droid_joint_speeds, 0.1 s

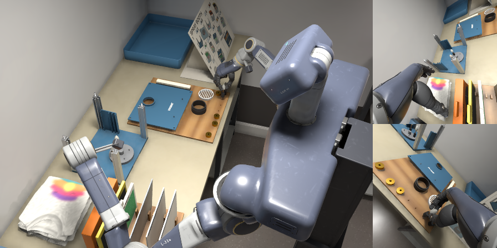R joints 77 58 -58 47 81 -74 -72, 459 -568 892, 0 0 -100, 89 46 0, 9, tips 15 34 125, 24 56 125, 6 60 126, -10 41 58, -21 40 52. L joints 41 65 -53 85 65 -84 -12, 571 187 1082, 0 0 -100, -77 63 0, 96, tips 15 12 123, 21 -106 124, 4 -106 125, -13 -107 122, -28 -104 102. Torso joints 647. Base. Camera -48 700 2055, 34 -61 -72, -88 -48 0

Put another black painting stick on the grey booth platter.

[0.06, -0.01, -0.01, 0.48, -0.11, -0.10, 0.44, 1.00, 0.000, 0.000, 0.000, 0.000, 0.000, 0.000, 0.000, 0.000, 0.000, 0.000, 0.000, 0.000, 0.000, 0.000, 0.000, 0.00, 0.00, 0.00, -0.01, 0.00, 0.00, 0.00, 0.00, 0.000, 0.000, 0.000, 0.000, 0.000, 0.000, 0.000, 0.000, 0.000, 0.000, 0.000, 0.000, 0.000, 0.000, 0.000, 0.000, 0.000, 0.000, 0.00]
